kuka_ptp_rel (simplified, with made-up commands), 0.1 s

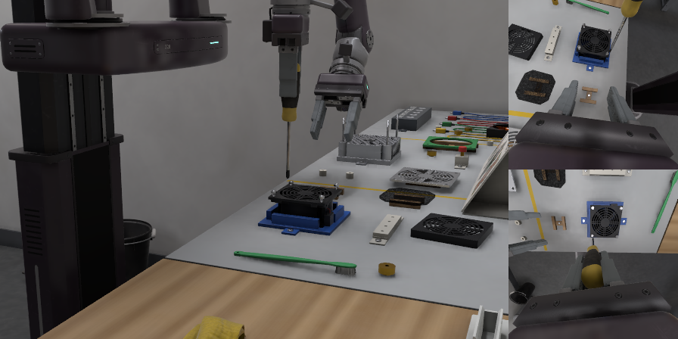R joints -33 8 44 99 0 29 -159, 338 -11 1038, -1 0 -100, 20 -98 0, 30. L joints 16 33 51 88 66 45 11, 372 128 942, 1 -67 -74, -100 0 -1, 55. Torso joints 830. Base. Camera 731 -1068 1163, -39 89 -23, 92 40 0

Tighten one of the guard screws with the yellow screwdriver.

R: PTP_REL {A1 0.08, A2 0.10, A3 -0.04, A4 -0.12, A5 -0.01, A6 0.05, A7 -0.08}
R: GRIP(0.0)
L: PTP_REL {A1 0.00, A2 -0.06, A3 0.04, A4 0.05, A5 0.04, A6 -0.02, A7 -0.06}
